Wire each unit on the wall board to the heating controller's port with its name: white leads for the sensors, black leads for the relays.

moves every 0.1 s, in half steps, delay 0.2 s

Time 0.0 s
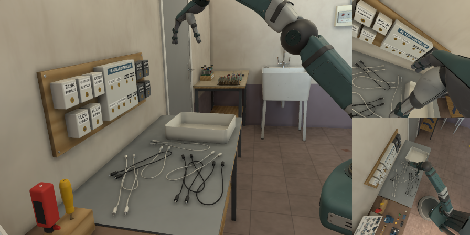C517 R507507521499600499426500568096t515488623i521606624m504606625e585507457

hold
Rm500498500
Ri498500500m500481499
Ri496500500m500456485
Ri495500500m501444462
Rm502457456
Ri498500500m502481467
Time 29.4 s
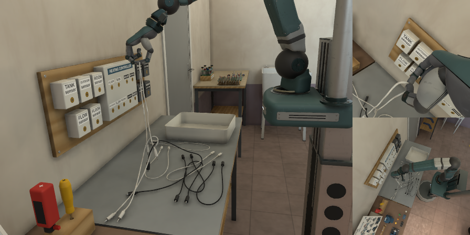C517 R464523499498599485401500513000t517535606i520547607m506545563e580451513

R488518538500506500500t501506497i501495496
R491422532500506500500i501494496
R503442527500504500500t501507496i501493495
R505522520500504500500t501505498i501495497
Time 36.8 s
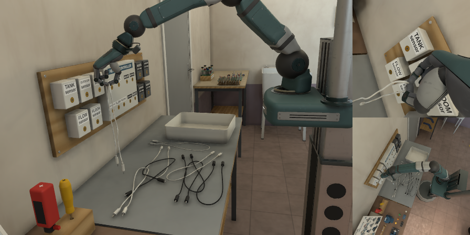C517 R432544504492598518404498471000t517535606i520548607m507544565e548468512

R506572543508496500500t501503499i500497498
R510578550503506500500m500500501
R511578557500510500500m500499501
R514578566500512500500t501503498
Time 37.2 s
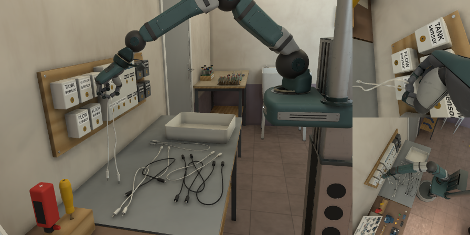C517 R432559512488595529408501460000t517535607i520548607m507545563e544472514

R516576574500512500500m500500501
R519576583500514500500m500500501
R520576590500516500500
R520574596500516500500
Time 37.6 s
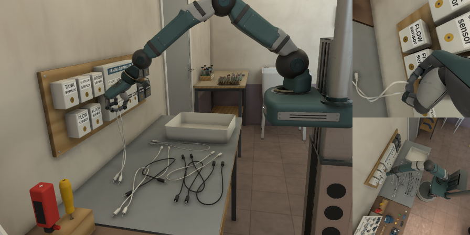C517 R435574525491595529405501468000t517535606i520548607m507545564e541476518

R521576597500516500500
R520576593501516501500
R518580589501514501500
R517584582500514500500
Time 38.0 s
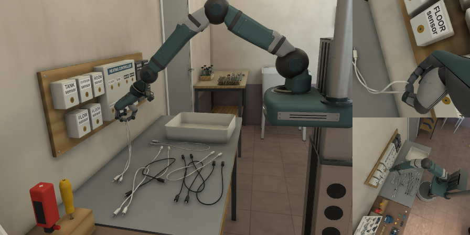C517 R439591545494595530402501479000t517535606i520548607m507544565e537482526

R516590574500512500500
R513594561500510500500
R510598550501508501500t501504498i501496497m500500499
R509598540501506501500t501505498i501495497
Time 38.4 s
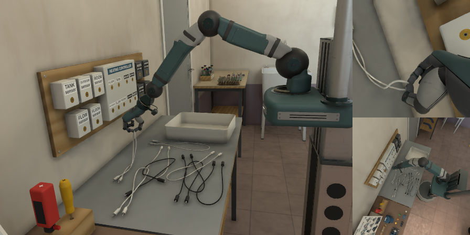C517 R443612563498595530401501490000t517535606i520548607m507544565e530497537

R508590533500506500500t501506497i501494496
R506570524m500501499
R503548516501502501500
R502524509t501503499i500496498
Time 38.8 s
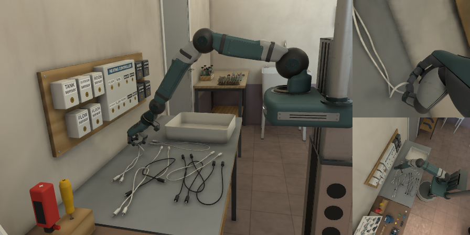C517 R444630570499595530400501494000t517535606i520548607m507544564e527509541

Ri500497498
Rm500499501
hold
hold
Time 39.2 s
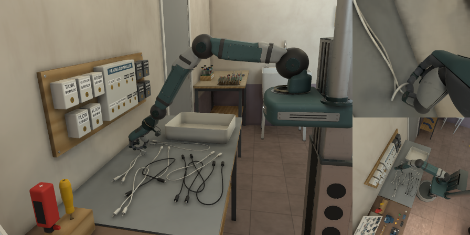C517 R445634571499595531400500495000t517535607i520548607m507545563e526514542

Rt501503499i501497498m500500501
Rt501494509i498507509m500500502
Rt500472519i495535520m500500506
Rt497460517i495554516m499501507
Rt498465508m499500506
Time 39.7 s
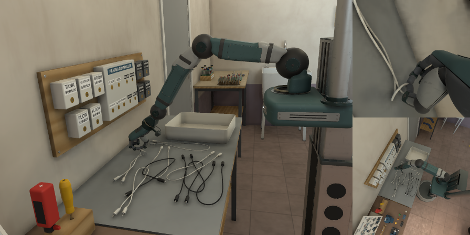C517 R445634571499595531400500495001t517532611i520551612m507544565e526514542

Rt499480500m500499505
Rt500489497i500509497m500499503
hold
hold
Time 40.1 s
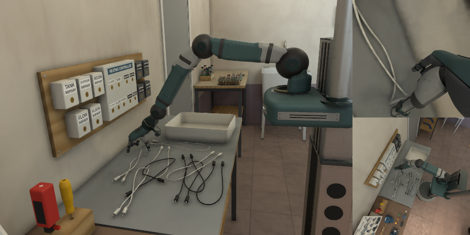C517 R445634571499595531400500495065t516493624i515602625m506544573e526514542

Rt500498500
Rt500502501i500501500
R500480500
R500456500t500507501i500498500
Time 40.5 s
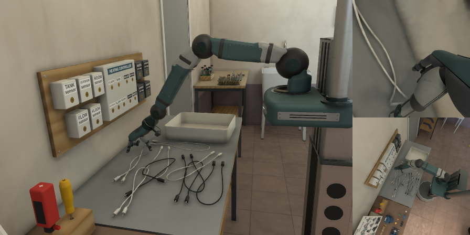C517 R445634571499595531400500495069t515488623i515601625m506544574e526514542

R502430493497502497500t500508501i500495500
R508414482493502495500t500510500i500492500
R519426456488506490500t500510498i500489496
R531454424480510483500t500506500i500497501
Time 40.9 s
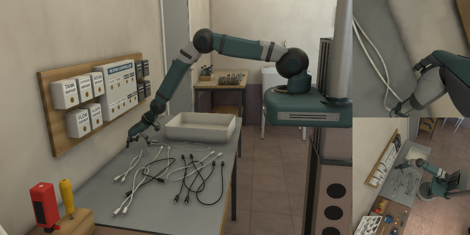C517 R445623570500595530400501495060t515496624i515598625m506544574e529502540

R534476404476512479500t500509501i500491501m500500498
R538486396474514475500t500503498i500495494m500500501
R539490394477516472500t501509491i501489485m500500501
R539492394480514472500t500509483i501492483m500500501
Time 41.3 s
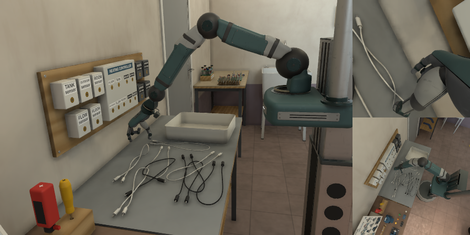C517 R452614553513598515401513501045t516506624i515588626m506544573e531492533

R534494401484514474500i501492489
R528494415487512477500t500508490i501491495
R522496434492508483500t501509496i501491499
R516498453495506488500i500495500
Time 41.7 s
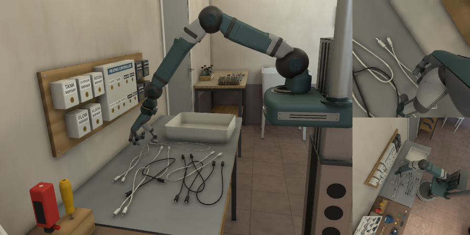C517 R460613534530595500405530508030t516516610i516577609m506544574e532489526

R508498473496504493500t501508500i501495500
Rt499498500i500499499
Rt499496500i500498500
R500500500t500501500i500498500
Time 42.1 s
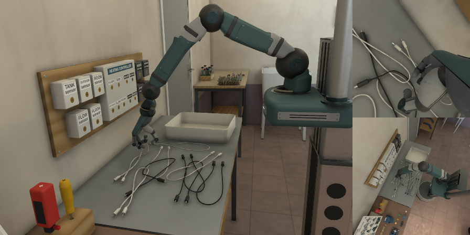C517 R464612523539592495409540511017t517524606i517569608m506544574e531489521

R501500499500500500500t501503500
Rt501504500
Rt500500499i500498499
Rt500503499i501496499m500500498
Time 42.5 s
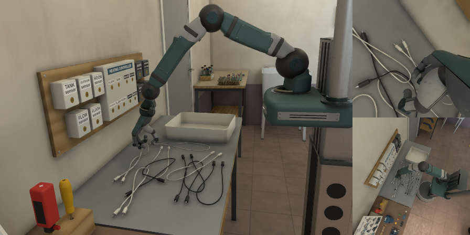C517 R464612523540592494409540511015t517525607i517566608m506544574e531489521

Rt500500499i500499500m501500500
Rt500502500i500498500m500500499
Ri499502501m500500501
hold
R499500501
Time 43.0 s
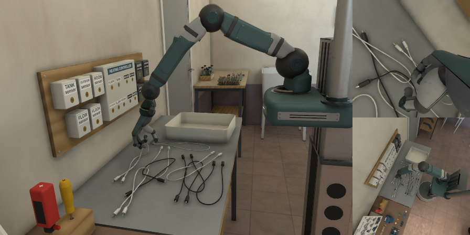C517 R464612523540592494409540511011t517528606i518565608m506544573e531489521

R490516504501502507500i500501500
R480538508499506517500
R468560510500510527500
R458574511498512534500t500501501i500499500
R454582512500514538500t500502500i500498499
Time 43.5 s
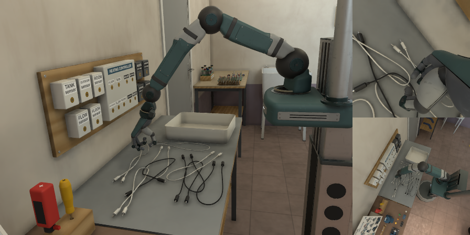C517 R462616523534594494407535513012t517528606i517566608m506544574e530491521

R454582515498514540500t501501500i500499500
R464572511497510532500
R477560507499506523500
R488544505
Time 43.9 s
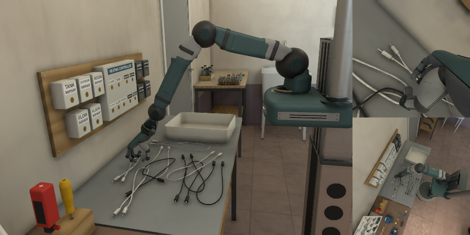C517 R451632526508599491403510522010t517529606i518565607m506544574e524504523

R496534501500502506500t500501500i500498500
R500520500t500504500i501495500
hold
Rt500504500i501495500
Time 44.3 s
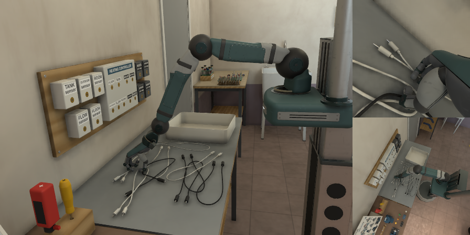C517 R447643527497599490403500525010t518529606i518564608m506544574e521515524

R500506500i501495500
Ri500495500
Rt499498500i500495500
Ri500495500
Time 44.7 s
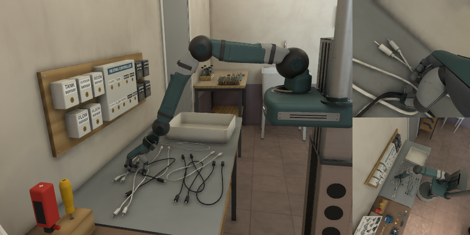C517 R447643527497599490403500525004t518532606i519559608m506544574e521515524

Rt500498500i501495500
Ri501495500
Ri501495499
Ri501495499
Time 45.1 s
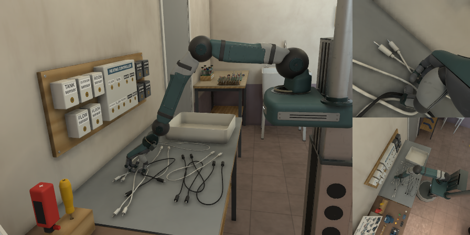C517 R447643527497599490403499525003t518531606i519556608m506544574e521515524

Ri500495499
Ri500496499
Rt500501500i500499500
Rt500504499i500497498m500500499
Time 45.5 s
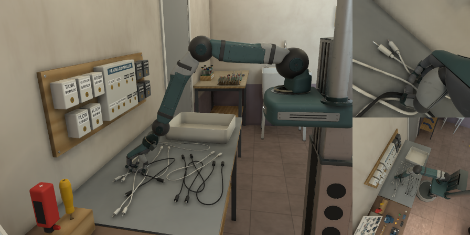C517 R447643527497599490403499525001t518531606i520551608m506544574e521515524

Rt500507498i501495497m500500497
Rt500507497i501494496
Rt500506498i501493496m500500497
Rt500506498m500500497
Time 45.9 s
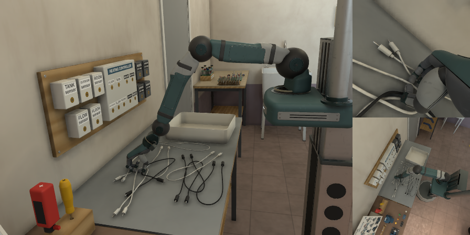C517 R447643527497599490403499525000t518534605i519550607m506544573e521515524

Ri501493496m500500497
Rt500506498i500493496m500500497
Rm500500497
Rm500500497
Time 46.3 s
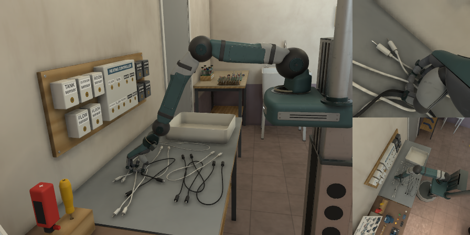C517 R447644527497599490403499525000t518536605i521548606m506544569e521515524

Rt501507498m500500497
Rm500500497
R501502501m500501498
R503482500t500507497m500501498
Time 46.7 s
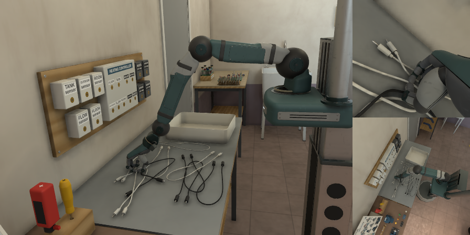C517 R447644527497599490403499525000t518536605i520548607m506544565e521515524

R506454500500500497500i501493495
R513424496
R522402494
R529390493499500499500
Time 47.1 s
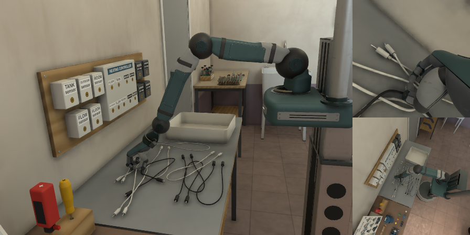C517 R448639527498599490403500525000t518536606i520548607m506545563e522511524

R530386492499502499500
R530386492497502500500
R530386492
R532388490
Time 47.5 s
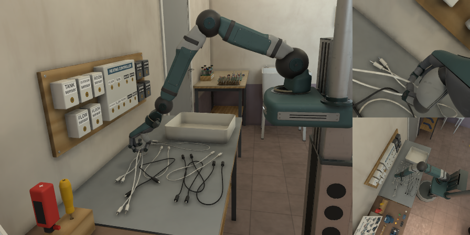C517 R453617525497599489403500525000t518536606i520548607m506545563e531490523

R533390492499500499500
R534392490499502499500
R534392490
R536394489499502499500
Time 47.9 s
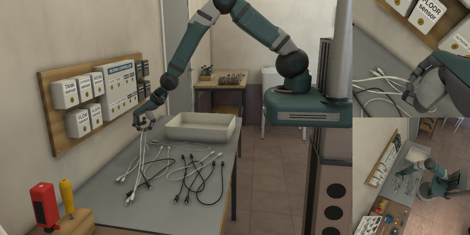C517 R461590524497599488403500526000t518536606i520548607m506545563e549468520

R536396489
R534396490499500499500
R534398490499500499500
R530400492
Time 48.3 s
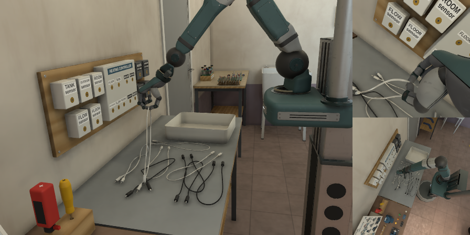C517 R469567521497599487404500527000t518536606i520548607m506545563e567456518

R523402493
R514404495
R509408498500502500500
R504408499
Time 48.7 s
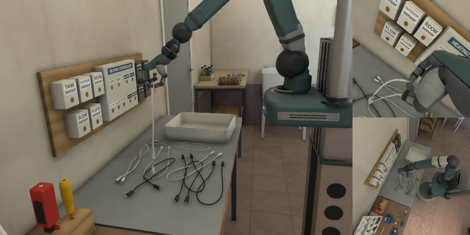C517 R475545520497599486404500527000t518536606i520548607m506545563e583450516

R501412499500500500500
R500428500
R500448500
R499470499
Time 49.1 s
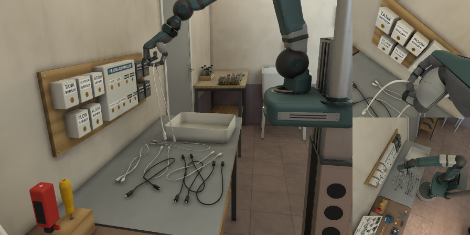C517 R476526520496599486404500527000t518536606i520548607m506545563e591448516

hold
hold
hold
hold
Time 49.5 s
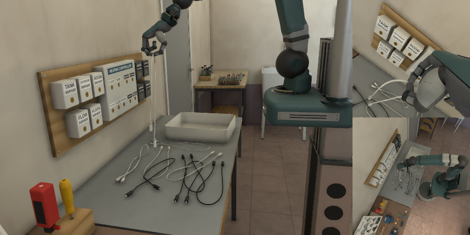C517 R476521520496599486404500527000t518536606i520548607m506545563e592448516

hold
hold
hold
hold
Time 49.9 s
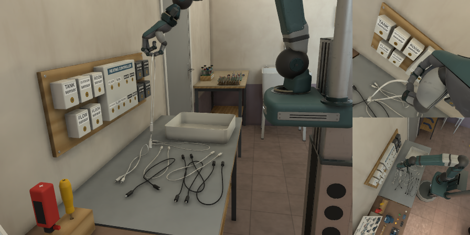C517 R476521519496599486404500527000t518536606i520548607m506545563e592448516

hold
hold
hold
hold
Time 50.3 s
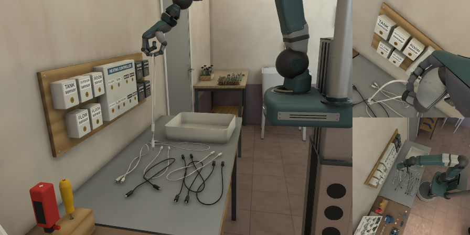C517 R476521519496599486404500527000t518536606i520548607m506545563e592448516

hold
hold
hold
hold
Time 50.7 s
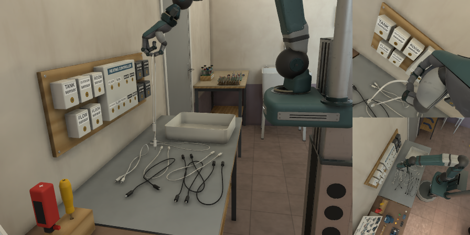C517 R476521520496599486404500527000t518536606i520548607m506545563e592448516

hold
hold
hold
hold
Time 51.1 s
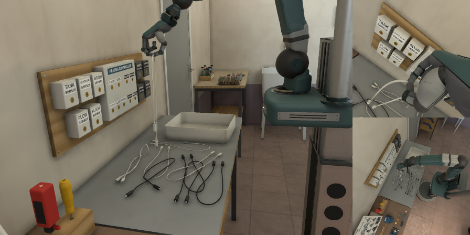C517 R476521520496599486404500527000t518536606i520548607m506545563e592448516

hold
hold
hold
hold
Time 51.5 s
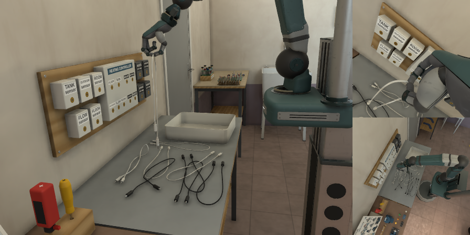C517 R476521519496599486404500527000t518536606i520548607m506545563e592448516

hold
hold
hold
hold
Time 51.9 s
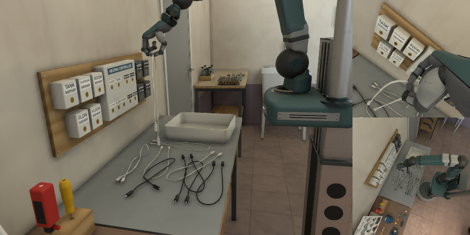C517 R476521519496599486404500527000t518536606i520548607m506545563e592448516

hold
hold
hold
hold
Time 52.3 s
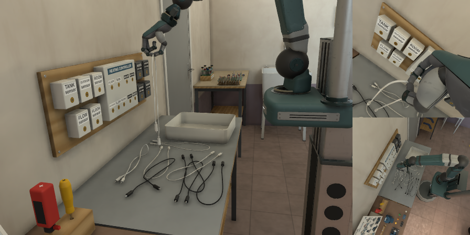C517 R476521520496599486404500527000t518536606i520548607m506545563e592448516

hold
hold
hold
R500500497
